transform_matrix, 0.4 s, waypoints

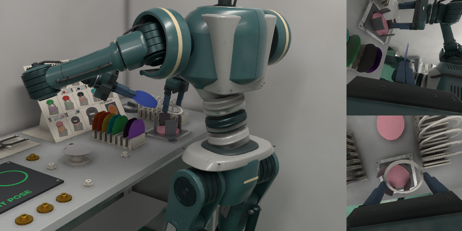R 405 -135 109, 18 6 -98, 36 -93 1, 98. L 357 88 196, -45 -80 -40, -47 -17 87, 0. Base. Camera -782 848 533, 74 -61 -29, -63 -77 4
right matrix: 0.914 0.362 0.183 0.405 0.357 -0.932 0.061 -0.135 0.192 0.010 -0.981 0.109; gripper: 0.098
left matrix: 0.760 -0.466 -0.453 0.357 -0.579 -0.170 -0.797 0.088 0.295 0.868 -0.399 0.196; gripper: 0.000
base: 0.000 0.000 0.000

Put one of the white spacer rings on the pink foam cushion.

right matrix: 0.927 0.366 -0.079 0.393 0.364 -0.931 -0.040 -0.103 -0.088 0.008 -0.996 0.092; gripper: 0.094
left matrix: 0.774 -0.423 -0.471 0.356 -0.575 -0.157 -0.803 0.086 0.266 0.892 -0.365 0.196
